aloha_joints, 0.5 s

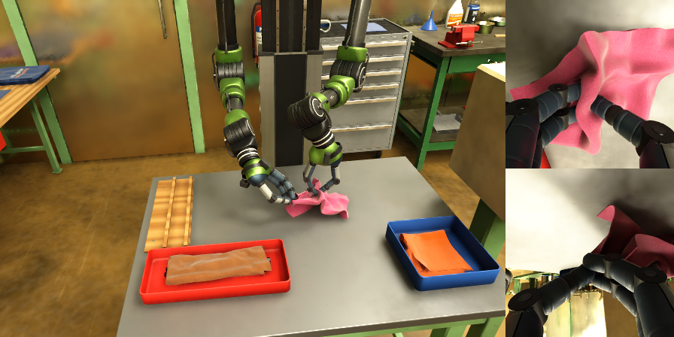R joints -8 -6 92 24 -28 -146, 544 -39 922, 28 71 -64, -93 37 0, 0, tips 0 -4 142, 12 2 143, -12 9 145. L joints -28 9 89 -33 -105 -70, 498 52 919, 10 -13 -99, 7 99 -12, 1, tips 0 8 142, 12 -11 146, -12 -8 145. Torso joints 762. Base. Camera 1372 -87 1560, -84 -5 -54, -3 100 -4
[-0.497, 0.160, 1.546, -0.585, -1.833, -1.216, 0.01, 0.000, 0.008, 0.142, 0.012, -0.011, 0.146, -0.012, -0.008, 0.145, -0.145, -0.106, 1.606, 0.421, -0.485, -2.552, 0.00, 0.000, -0.004, 0.142, 0.012, 0.002, 0.143, -0.012, 0.009, 0.145, 0.762, 0.000, 0.000, 0.000]

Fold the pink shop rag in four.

[-0.550, 0.205, 1.437, -0.562, -1.831, -1.128, 0.00, 0.000, -0.008, 0.134, 0.012, 0.005, 0.139, -0.012, 0.004, 0.139, -0.080, -0.108, 1.584, 0.491, -0.496, -2.662, 0.00, 0.000, 0.010, 0.134, 0.012, -0.005, 0.139, -0.012, -0.006, 0.138, 0.762, 0.000, 0.000, 0.000]
